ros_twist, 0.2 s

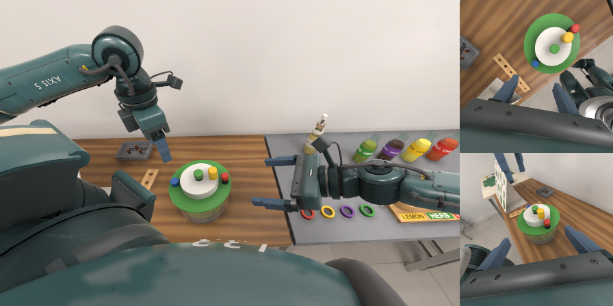R 342 114 1070, -19 87 -45, 98 22 1, 110. L 250 358 1119, 1 0 -100, -32 -95 0, 70. Base. Head 34 46. Camera 96 46 1412, 58 39 -72, 56 -83 0

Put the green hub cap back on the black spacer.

finished: true
